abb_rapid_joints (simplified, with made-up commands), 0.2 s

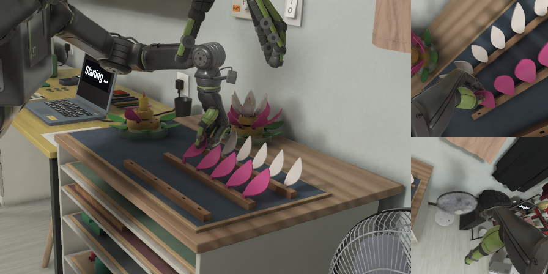R joints 79 79 -43 114 -98 93 -149, 422 -380 386, 0 -1 -100, 100 0 0, 96, tips 15 -12 123, 21 106 124, 4 106 125, -13 107 122, -28 104 102. L joints 46 44 -51 98 58 -97 68, 440 227 66, -50 -26 -82, -73 -38 57, 0, tips 15 -42 124, 23 -54 125, 6 -53 125, -10 -40 62, -21 -39 57. Torso joints 455. Base. Camera 334 -1085 493, 9 95 -29, 100 -8 4
T_ROB_R: MoveAbsJ [79.4,78.9,-42.7,114.0,-97.8,93.5,-149.0], v10, fine, tool0;
T_ROB_R: g_MoveTo 96.0;
T_ROB_R: Set_thumb [14.9,-12.0,123.1];
T_ROB_R: Set_index [21.1,105.6,124.2];
T_ROB_R: Set_middle [3.9,106.3,125.3];
T_ROB_R: Set_ring [-12.5,106.7,121.6];
T_ROB_R: Set_little [-28.2,104.4,102.2];
T_ROB_L: MoveAbsJ [45.6,44.0,-50.7,97.6,58.1,-97.1,67.9], v10, fine, tool0;
T_ROB_L: g_MoveTo 0.0;
T_ROB_L: Set_thumb [15.4,-41.6,124.4];
T_ROB_L: Set_index [23.4,-53.8,125.1];
T_ROB_L: Set_middle [6.3,-53.1,125.3];
T_ROB_L: Set_ring [-9.8,-40.2,62.4];
T_ROB_L: Set_little [-20.8,-38.9,56.9];
Set_torso [454.6];
Set_base [0.0,0.0,0.0];

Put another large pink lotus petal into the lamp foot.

T_ROB_R: MoveAbsJ [79.4,78.9,-42.7,114.1,-97.8,93.5,-148.9], v10, fine, tool0;
T_ROB_L: MoveAbsJ [45.9,47.6,-50.3,100.7,59.2,-96.8,62.1], v150, fine, tool0;
T_ROB_L: Set_thumb [17.2,-58.2,117.9];
T_ROB_L: Set_index [21.6,-45.7,122.1];
T_ROB_L: Set_middle [5.5,-44.5,120.8];
T_ROB_L: Set_ring [-9.8,-40.2,60.2];
T_ROB_L: Set_little [-20.2,-39.8,54.7];
Set_base [-0.1,0.1,0.0];
